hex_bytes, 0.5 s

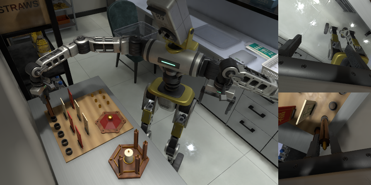R -494 819 786, 0 100 0, -20 0 -98, 23. L 349 656 612, 0 100 0, -88 0 48, 110. Base. Camera 1010, 2 69 72, 100 -3 0

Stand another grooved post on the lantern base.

B358BB3B080080574BFFF800800800800800800000800800800
